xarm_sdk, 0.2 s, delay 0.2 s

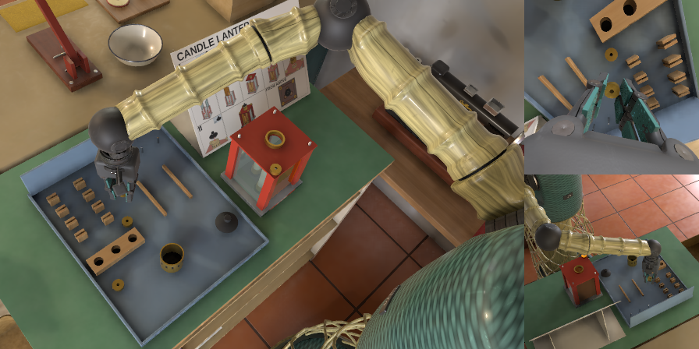R 796 80 92, 1 0 -100, 84 54 1, 23. Base. Camera 356 394 1056, 19 -50 -85, -79 -59 17
arm.set_servo_cartesian([796.2, 79.5, 92.4, 179.5, 0.2, 122.6])
arm.set_gripper_position(175)
base.move(0.0, 0.0, 0.0)

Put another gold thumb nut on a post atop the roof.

arm.set_servo_cartesian([775.6, 35.8, 173.5, 179.8, -0.1, 131.6])
arm.set_gripper_position(107)
